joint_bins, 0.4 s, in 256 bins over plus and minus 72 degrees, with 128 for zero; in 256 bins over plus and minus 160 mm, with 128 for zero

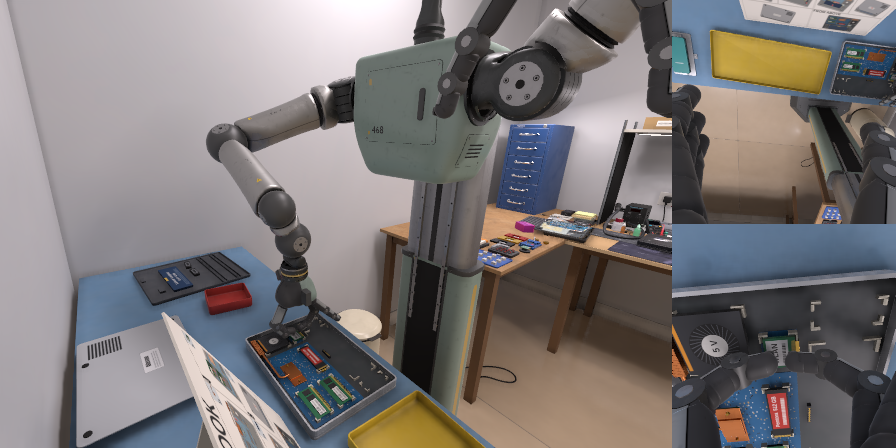R joints 71 22 -113 108 -66 -24 -4, 348 -74 25, -3 0 -100, -100 4 3, 5, tips 0 -14 129, 23 103 129, 0 8 130, -23 102 129. L joints -5 138 21 117 -74 47 -135, 412 364 513, 0 0 -100, 0 -100 0, 126, tips 0 76 145, 23 -74 147, 0 -74 147, -23 -74 147. Torso joints 852. Base. Camera 690 464 482, -62 -73 -28, -77 64 3

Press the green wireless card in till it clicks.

125 128 126 124 132 125 124 0 128 132 128 128 128 128 128 126 128 128 128 128 128 128 128 128 128 128 128 255 128 128 128 128 128 128 128 128 128 128 128 128 128 128 128 128
